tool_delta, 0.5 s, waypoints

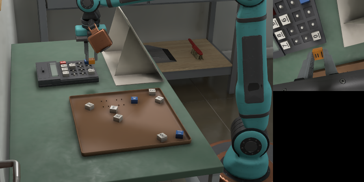R -156 685 1577, 0 100 0, 98 0 18, 22. Base. Camera 791, 1 46 89, 100 -2 0

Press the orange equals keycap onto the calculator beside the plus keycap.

R591496522500501492478
